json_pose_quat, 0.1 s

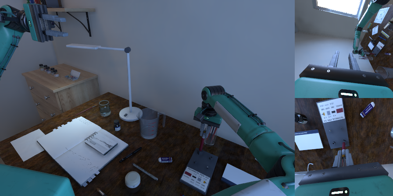R 630 -463 143, 0 0 -100, 37 93 0, 13. L 503 63 601, -16 -98 -9, 2 8 -100, 32. Base. Camera 11 -314 650, 86 17 -48, 20 -98 1
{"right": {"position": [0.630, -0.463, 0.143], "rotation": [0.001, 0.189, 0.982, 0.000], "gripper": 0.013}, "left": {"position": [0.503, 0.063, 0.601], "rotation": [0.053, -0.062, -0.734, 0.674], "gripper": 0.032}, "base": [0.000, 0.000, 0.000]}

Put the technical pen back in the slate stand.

{"right": {"position": [0.630, -0.462, 0.137], "gripper": 0.000}}
